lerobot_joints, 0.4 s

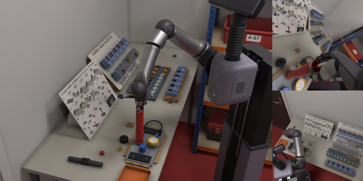R joints 131 7 28 100 131 79 -11, 429 -131 229, 0 -1 -100, -48 -88 0, 31, tips 13 17 105, 20 60 106, 5 60 105, -8 36 47. Torso joints 828. Base. Camera 814 1074 1126, -25 -81 -53, -96 29 0
{"j1.pos": 130.6, "j2.pos": 6.9, "j3.pos": 28.3, "j4.pos": 99.6, "j5.pos": 131.3, "j6.pos": 79.4, "j7.pos": -10.9, "grip.pos": 38, "thumb_x.pos": 12.9, "thumb_y.pos": 16.6, "thumb_z.pos": 104.6, "index_x.pos": 19.8, "index_y.pos": 60.1, "index_z.pos": 105.6, "middle_x.pos": 4.5, "middle_y.pos": 60.3, "middle_z.pos": 105.4, "ring_x.pos": -8.2, "ring_y.pos": 35.5, "ring_z.pos": 47.4, "t1.pos": 828.4, "forward.pos": 0.0, "left.pos": 0.0, "turn_left.pos": 0.0}

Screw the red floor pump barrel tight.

{"j1.pos": 132.0, "j2.pos": 6.8, "j3.pos": 28.7, "j4.pos": 102.9, "j5.pos": 126.6, "j6.pos": 77.3, "j7.pos": -14.7, "grip.pos": 45, "thumb_x.pos": 13.3, "thumb_y.pos": 13.1, "thumb_z.pos": 104.7, "index_x.pos": 20.1, "index_y.pos": 63.3, "index_z.pos": 105.4, "middle_x.pos": 4.5, "middle_y.pos": 63.3, "middle_z.pos": 105.4, "ring_x.pos": -8.2, "ring_y.pos": 35.1, "ring_z.pos": 47.3, "t1.pos": 828.4, "forward.pos": 0.1, "left.pos": 0.2, "turn_left.pos": 0.0}
